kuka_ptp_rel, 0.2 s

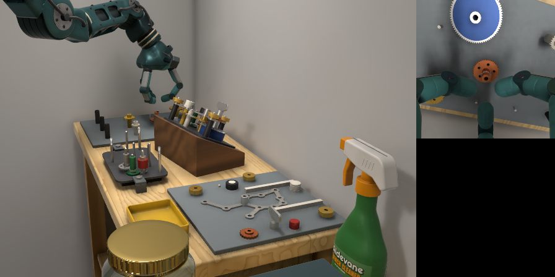R joints -2 34 62 -33 -74 -122, 602 -40 70, -1 0 -100, -60 80 1, 23, tips 0 -20 137, 17 10 137, -17 10 136. Torso joints 740. Base. Camera -384 -744 379, 83 46 -32, 49 -87 1

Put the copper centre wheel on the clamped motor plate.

PTP_REL {A1 -0.02, A2 0.12, A3 -0.28, A4 -0.04, A5 0.10, A6 0.09}
GRIP(22.8)
